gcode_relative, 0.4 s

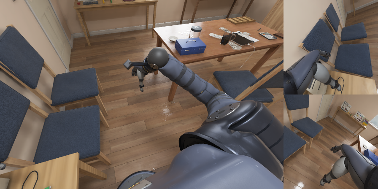R 485 -289 249, 3 13 -99, 96 -26 -1, 96, tips 15 -12 123, 23 106 124, 6 106 125, -10 41 66, -21 39 60. L 483 292 249, 3 -13 -99, -96 -27 0, 96, tips 15 12 123, 23 -106 124, 6 -106 125, -10 -40 66, -21 -39 60. Base. Head -36 51. Camera 116 -45 689, 51 -37 -78, -59 -81 0

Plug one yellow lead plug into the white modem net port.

T1 G91 G1 X0.5 Y0.5 Z0.5
T2 G91 G1 X-0.3 Y0.9 Z0.1
M100 (base) -1.0 0.0 3.5
